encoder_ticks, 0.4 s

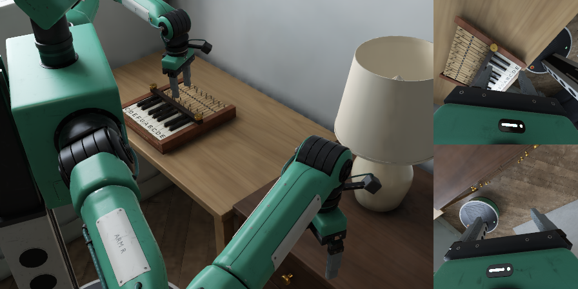R joints 17 87 -4 120 -86 103 -149, 416 -479 1058, 0 0 -100, 0 -100 0, 110. L joints 111 71 -115 139 -90 81 -159, 377 294 979, 0 0 -100, -72 -70 0, 60. Torso joints 638. Base. Camera 61 -1060 1824, 23 76 -61, 94 -33 -5
2243,3034,2007,3417,1072,3224,357,110,3309,2856,739,3631,1027,2975,236,60,638,0,0,2048

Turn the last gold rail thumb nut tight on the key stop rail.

done
